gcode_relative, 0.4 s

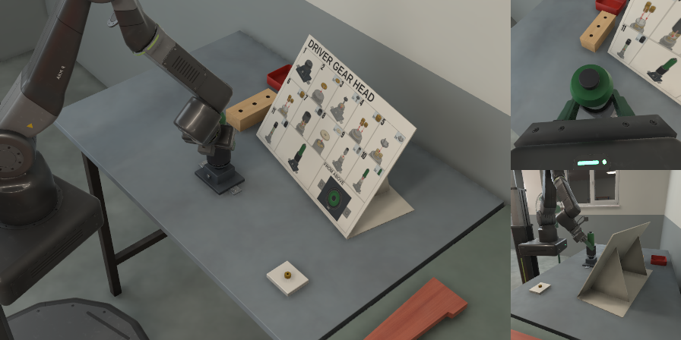R 443 -247 893, 59 22 -78, 36 -93 0, 58. Base. Camera -606 -1080 2022, 61 42 -67, 57 -82 0

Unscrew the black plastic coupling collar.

G91 G1 X0.6 Y0.8 Z-0.1 A-0.1 B0.0 C31.2 S48.1
